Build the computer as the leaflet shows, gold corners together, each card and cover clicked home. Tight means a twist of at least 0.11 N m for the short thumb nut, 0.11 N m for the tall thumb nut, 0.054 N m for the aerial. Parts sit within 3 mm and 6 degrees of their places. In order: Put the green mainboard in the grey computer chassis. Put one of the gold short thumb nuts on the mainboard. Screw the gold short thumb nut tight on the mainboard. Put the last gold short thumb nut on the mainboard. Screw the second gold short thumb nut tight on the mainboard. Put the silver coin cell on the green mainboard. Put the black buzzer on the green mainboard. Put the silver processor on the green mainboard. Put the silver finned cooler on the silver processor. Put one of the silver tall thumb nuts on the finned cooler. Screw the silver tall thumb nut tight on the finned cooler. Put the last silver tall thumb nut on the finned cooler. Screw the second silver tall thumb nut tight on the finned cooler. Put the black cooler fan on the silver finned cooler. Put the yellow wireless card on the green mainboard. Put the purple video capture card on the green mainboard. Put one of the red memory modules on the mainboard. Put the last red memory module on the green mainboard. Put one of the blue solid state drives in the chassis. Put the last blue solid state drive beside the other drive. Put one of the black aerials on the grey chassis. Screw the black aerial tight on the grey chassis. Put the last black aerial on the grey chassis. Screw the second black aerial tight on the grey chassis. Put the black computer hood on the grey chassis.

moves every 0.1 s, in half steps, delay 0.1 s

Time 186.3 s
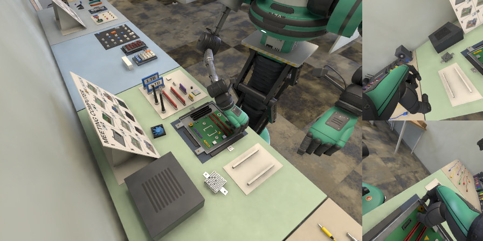C552 R552664373501600499582499443010t511529624i520564625m506545570r490542562l479541555e527619468 L585618322500600500573500568024t517480607i516426608m506456574r490460566l479461559e679598365

Rt494507500i506493500
Rt500509499i499492498
Rt505511498i494489497
Rt507512498i494490497
Rt508508499i497494499
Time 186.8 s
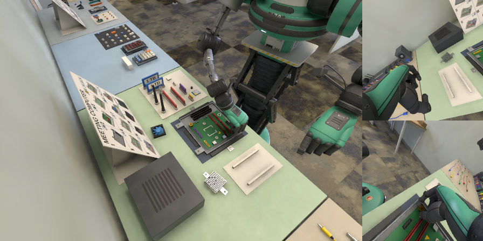C552 R551664373501600500582499442000t506536625i525554624m506545570r490542562l479541555e527619468 L585618323500600500573500568024t517480607i516426608m506456574r490460566l479461559e679598365

Rt508508498i497495498
Ri497495497
Rt509509497i496495497
Rt509510497i496494497
Rt509511496i496493497
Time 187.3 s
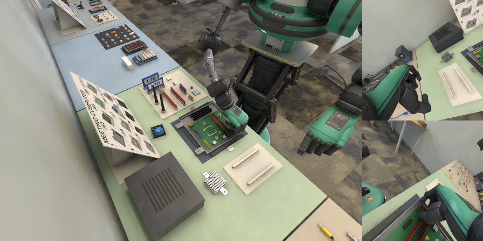C552 R552664373501600500582499443002t509534625i522556624m506545570r490542562l479541555e527619468 L585618323500600500573500568024t517480607i516426608m506456574r490460566l479461559e679598365

Rt508511496i496492497
Rt507512496
hold
R497500497t500498499i499504500
Rt499495499i499507500
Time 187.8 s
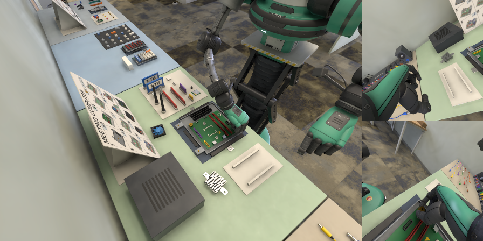C552 R552664373501600500582499443003t518533625i516558625m507545570r490542562l479541555e527619468 L586618322500600500573500568024t517480607i516426608m506456574r490460566l479461559e679598365

Rt497495500i500506500
Rt493498500i505503500
Rt488502500i510498500
Rt487506500i512495500
Rt491507500i508493500
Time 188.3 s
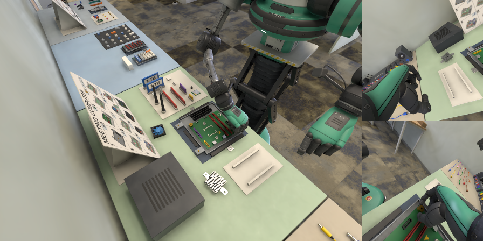C552 R552664373501600499582499443009t508530624i523563625m506545570r490542562l479541555e527619468 L585618322500600500573500568024t517480607i516426608m506456574r490460566l479461559e679598365

Rt498508500i502492499
Rt504510499i496490498
Rt507512498i494489497
Rt508508499i495494498
hold
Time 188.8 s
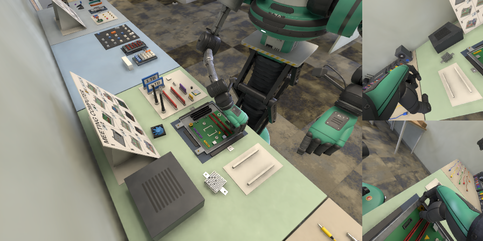C552 R551664373501600500582499443000t507536625i525554624m506545570r490542562l479541555e527619468 L585618322500600500573500568024t517480607i516426608m506456574r490460566l479461559e679598365

Rt508508498
Rt508509497i496495497
Rt509510496
Rt509510496i496494497
Rt508511496i496492497
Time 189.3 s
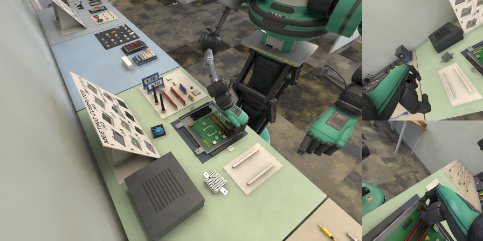C552 R552664374501600500582499443002t511534625i521557624m506545570r490542562l479541555e527619468 L585618323500600500573500568024t517480607i516426608m506456574r490460566l479461559e679598365

Rt507512496
hold
Rt500499499i499503500
Rt499495500i499506500
Rt498495500i499506500
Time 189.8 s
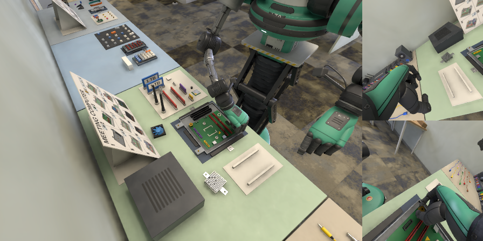C552 R552664373501600500582499443005t518532624i516560625m506545570r490542562l479541555e527619468 L586618322500600500573500568024t517480607i516426608m506456574r490460566l479461559e679598365

Rt494497500i502504500
Rt490500500i508500500
Rt487504500i512496500
Rt488506500i510494500
Rt495508500i504493500
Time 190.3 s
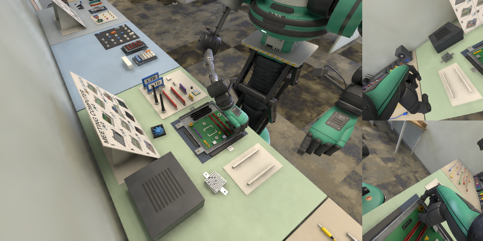C552 R552664373501600500582499443007t507531625i526562625m506545570r490542562l479541555e527619468 L585618322500600500573500568024t517480607i516426608m506456574r490460566l479461559e679598365

Rt501509499i497491498
Rt506512498i494489497
Rt508509499
Rt508508498i497494498
Rt508508498i497494498
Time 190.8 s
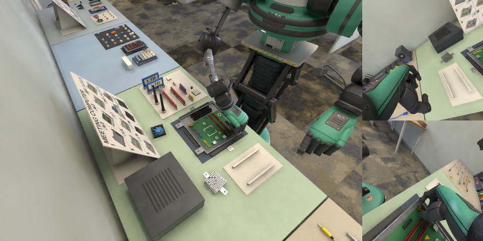C552 R551664373501600500582499443000t507535626i525555624m506545570r490542562l479541555e527619468 L585618323500600500573500568024t517480607i516426608m506456574r490460566l479461559e679598365

Rt508509497i497494497
Rt508509497i496494497
Rt508510497i495494497
Rt508511496
Rt508512496i497492497
